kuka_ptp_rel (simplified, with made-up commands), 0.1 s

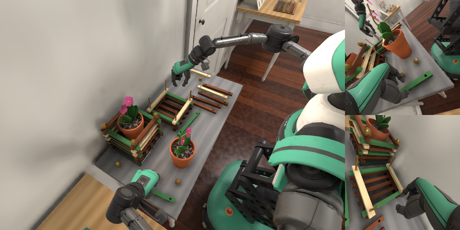R joints 102 33 -88 90 78 -57 21, 604 -22 926, 1 0 -100, 77 63 1, 12, tips 15 28 124, 15 66 126, 6 44 74, -10 40 66, -21 39 59. L joints 70 94 -71 98 128 -69 -82, 410 414 841, -1 0 -100, -25 97 0, 11, tips 15 -29 124, 15 -65 125, 6 -43 74, -10 -40 66, -21 -39 60. Torso joints 188. Base. Camera 242 513 1514, 37 -49 -79, -80 -60 0

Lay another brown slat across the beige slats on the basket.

R: PTP_REL {A1 -0.95, A2 2.80, A3 0.45, A4 1.54, A5 3.12, A6 0.87, A7 -6.16}
L: GRIP(10.9)
